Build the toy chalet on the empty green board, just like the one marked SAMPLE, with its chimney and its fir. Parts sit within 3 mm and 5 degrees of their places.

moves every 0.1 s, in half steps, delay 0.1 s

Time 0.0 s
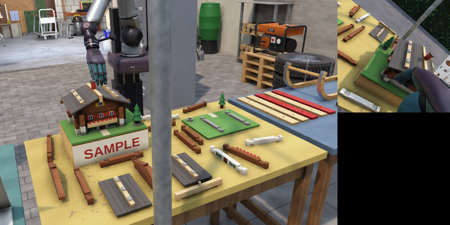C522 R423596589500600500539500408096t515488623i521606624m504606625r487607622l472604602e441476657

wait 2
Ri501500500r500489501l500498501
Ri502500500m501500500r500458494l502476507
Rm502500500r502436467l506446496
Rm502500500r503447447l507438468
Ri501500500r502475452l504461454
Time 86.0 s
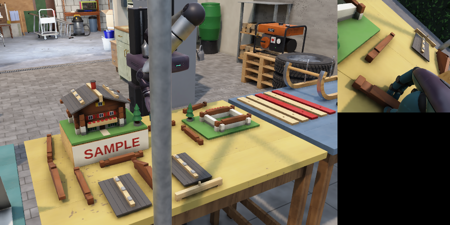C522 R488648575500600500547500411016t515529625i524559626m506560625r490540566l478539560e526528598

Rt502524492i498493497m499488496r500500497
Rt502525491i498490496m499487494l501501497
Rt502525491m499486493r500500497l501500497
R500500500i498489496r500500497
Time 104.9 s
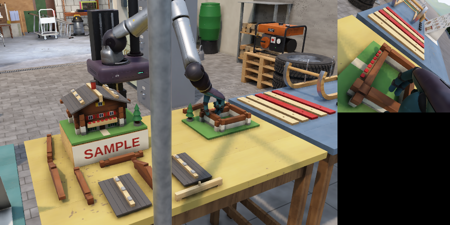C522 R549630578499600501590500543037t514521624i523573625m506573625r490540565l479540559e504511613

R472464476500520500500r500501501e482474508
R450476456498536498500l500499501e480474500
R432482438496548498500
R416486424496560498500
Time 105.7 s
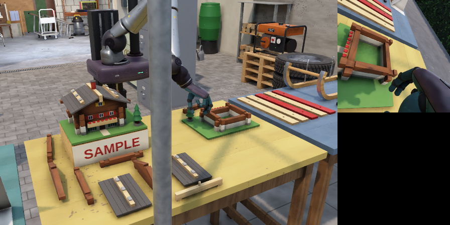C522 R525625555500600497599500484037t514521624i523573625m506573625r490540566l479539560e496502610

R402490410494570502500e490494488
R402492410494572502500e490496486
R402492410494572502500e494498484
R404492410496570502500e496502482
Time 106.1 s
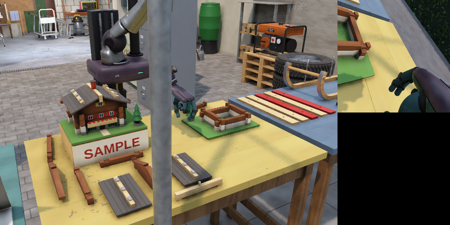C522 R509623541497600495584500445037t514521624i523573625m506573625r490540566l479539560e494501608

R402490410496570504500
R404490410496570504500
R404490410496572504500
R404492410496570506500e492508464
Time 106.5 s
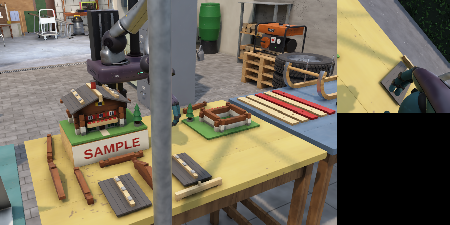C522 R493622526493600495555500416037t514521624i523573625m506573625r490540566l479539560e493502603

R404496408496570506500
R404498408496570506500
R404502408498572506500
R404506408498572506500
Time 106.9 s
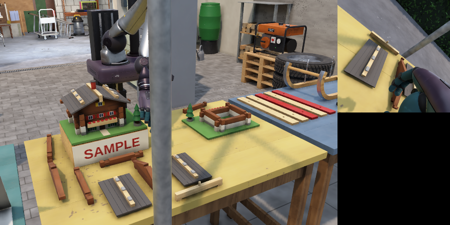C522 R477622511488599498517500401037t514521624i523573625m506573625r490540566l479539560e488502594

R402510408498572506500
R402514408498570506500
R404518408500570506500
R404524408502570506500e430542402
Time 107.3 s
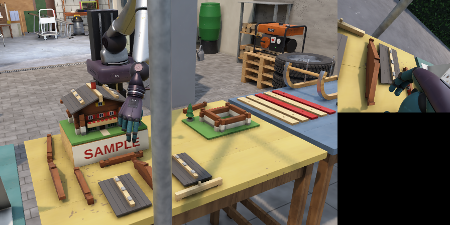C522 R463625497485599503481500402037t514521624i523573625m506573625r490540566l479539560e475503578

R404528408502570504500e440556406
R402530410502570504500e446570408
R402530410502570504500
R402530410504570506500
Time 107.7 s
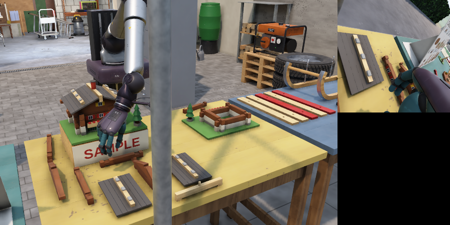C522 R446629482485598510444500417037t514521624i523573625m506573625r490540566l479539560e465514563

R404532410504570504500
R414532420504564504500
R426534432502554502500
R446538452502538502500
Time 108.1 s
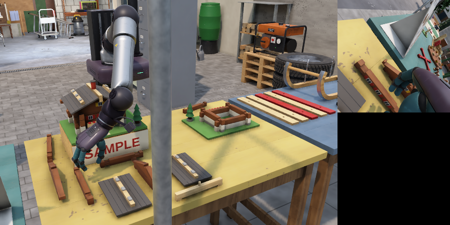C522 R430636467489598519415501447037t514521624i523573625m506573625r490540566l479539560e457532550

R466540470500524502500
R482536486500512500500
R492526494
R498514500
